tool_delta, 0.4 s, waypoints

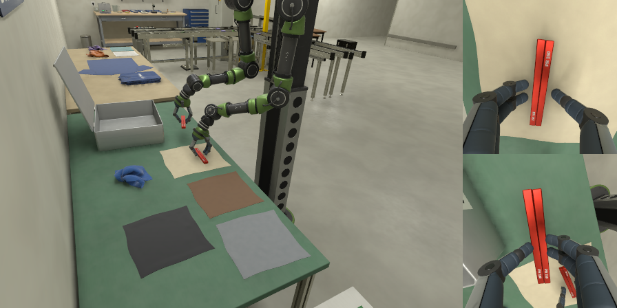R -251 700 1545, 0 100 0, 99 0 14, 18, tips 0 -18 145, 12 17 146, -12 17 146. L -131 789 1332, -1 100 0, -89 0 -46, 35, tips 0 27 145, 12 -26 146, -12 -26 146. Base. Camera 817, 2 51 86, 100 -4 0

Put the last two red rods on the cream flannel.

R419532520500500484485t500518493i500484493m500484493 L565466473500500500499t500500500i500501500m500500500
